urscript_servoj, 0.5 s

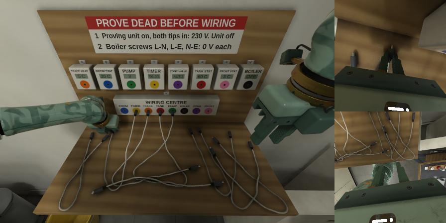R joints 135 55 -99 133 -101 109 -143, 343 -206 366, 14 2 -99, 8 -100 -1, 32. L joints 92 42 -105 89 83 -65 74, 604 249 115, 42 -1 -91, -1 -100 1, 13. Torso joints 345. Base. Head 0 39. Camera 149 0 592, 78 0 -63, 0 -100 0
servoj([2.3535, 0.9673, -1.7299, 2.3170, -1.7690, 1.8964, -2.5028]) # right
rq_move(180) # right
servoj([1.6008, 0.7393, -1.8325, 1.5451, 1.4479, -1.1384, 1.2919]) # left
rq_move(226) # left
set_torso([0.345])
set_base([0.000, 0.000, 0.0000])
set_head([-0.0012, 0.6808])

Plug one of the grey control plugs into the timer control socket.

servoj([2.3534, 0.9683, -1.7307, 2.3160, -1.7695, 1.8964, -2.5048]) # right
servoj([1.6836, 0.7921, -1.8258, 1.7194, 1.4935, -1.2572, 1.4151]) # left
rq_move(255) # left
set_base([0.000, 0.000, -0.0005])
set_head([0.0011, 0.6798])
